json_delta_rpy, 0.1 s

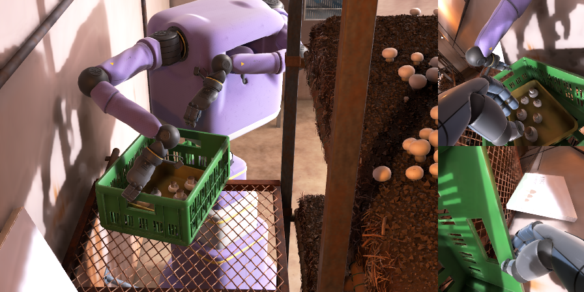R 302 -621 162, -55 -25 -79, 49 -87 -6, 4, tips 17 34 105, 26 53 106, 7 53 106. L 215 -296 249, -17 -16 -97, -40 91 -8, 20, tips 17 -22 105, 26 -58 106, 7 -58 106. Camera 1552 -1401 1168, -64 58 -51, 68 73 -2

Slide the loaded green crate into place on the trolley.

{"right": {"position": {"x": 7.9, "y": -15.5, "z": -0.2}, "rotation": {"roll": 0.6, "pitch": -0.1, "yaw": 1.3}, "grip": 0.00}}
